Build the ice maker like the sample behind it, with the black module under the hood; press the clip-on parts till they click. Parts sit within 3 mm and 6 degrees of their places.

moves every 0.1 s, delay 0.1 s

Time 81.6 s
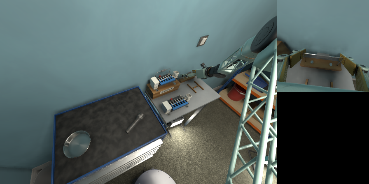C551 R634685463470567568591500541150e622538339

R499450500
R500443500
R500440501
R500442501
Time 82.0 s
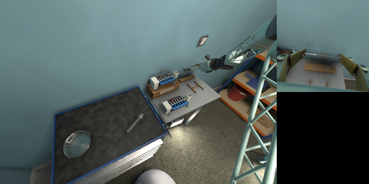C551 R634663463470567568592500540150e618523332

R500449500
R500458500
R500474501
R500487501
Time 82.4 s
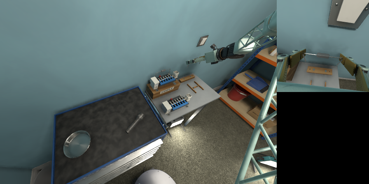C551 R634645463470568567591500541150e615512327

hold
hold
hold
hold
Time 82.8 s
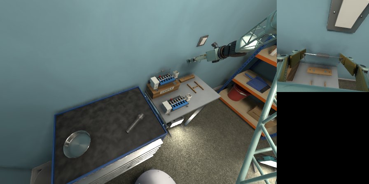C551 R634644463469567567591500541150e615512327

R498500499
R496499497
R492498494
R488497490500499500500
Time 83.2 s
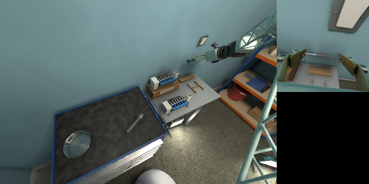C551 R632644462470567568591500541150e614510326

R483497486
R479496482500498500500
R476495478
R473494475499498501500
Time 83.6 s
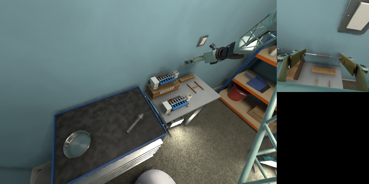C551 R624642454469566568591499542150e610503323

R470493471499497501500
R467493468
R467493465
R466493462499498501500
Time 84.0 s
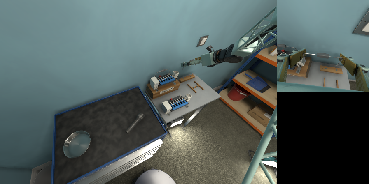C551 R612639442469566568590499543150e604493317

R466493459
R466493457
R467493456499498502500
R469493456
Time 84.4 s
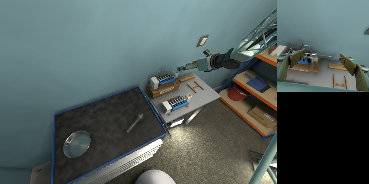C551 R598636424468565569590499543150e597482308

R471494455499499501500
R473495456499499501500
R476496457500499501500
R479497460499499502500
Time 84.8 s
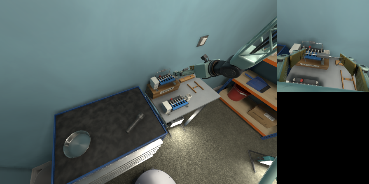C551 R587634406469565570591498542150e591473300

R481497464499499502500
R483497467
R486498472499499501500
R489499477499500501500
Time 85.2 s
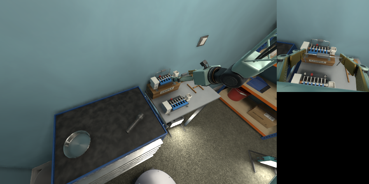C551 R580633392469564570591499541150e588468294

R492499483
R495500489
R498500495
hold
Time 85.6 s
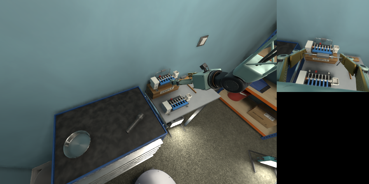C551 R578633387469565570591500541150e588467292

hold
R500509500
R500519500501500500500
R500530501
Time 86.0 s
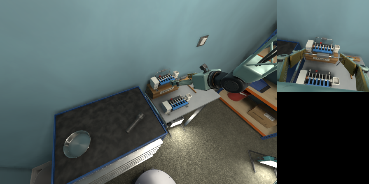C551 R578636386468565569591500542150e589469295

R500537500
R500542500
R500543500
R500542500
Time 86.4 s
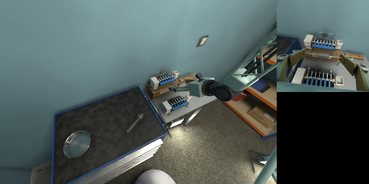C551 R577653387468564570591500542150e596482309

R500541499
R500537500
R500531500
R500523499
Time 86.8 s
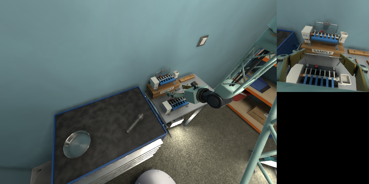C551 R577668387468564570591500542150e602496321

R500517500
R500511500
R500506500
R500502499
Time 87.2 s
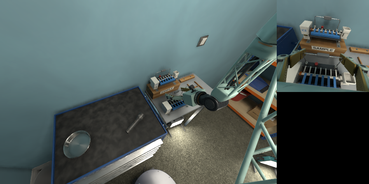C551 R578674387468564570591500541150e603501325

hold
hold
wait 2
R500501500
R501503501
